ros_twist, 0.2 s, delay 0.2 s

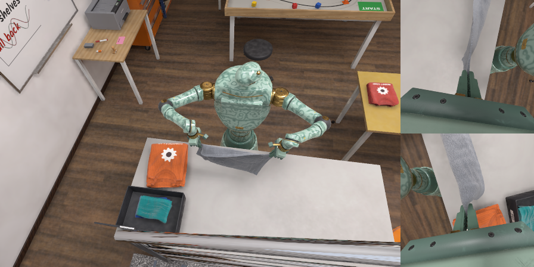R 448 -225 351, 1 21 -98, 100 -2 1, 4. L 452 218 349, 0 -39 -92, -100 -1 0, 3. Base. Camera 1208 56 1766, -51 -18 -85, -19 98 -9

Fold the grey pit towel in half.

right_twist: {linear: {x: -0.033, y: 0.005, z: -0.024}, angular: {x: -0.47, y: -0.03, z: 0.03}}
right_gripper: {position: 0.000}
left_twist: {linear: {x: -0.036, y: -0.005, z: -0.025}, angular: {x: 0.05, y: 0.00, z: 0.03}}
left_gripper: {position: 0.000}
cmd_vel: {linear: {x: 0.000, y: 0.000}, angular: {z: 0.00}}
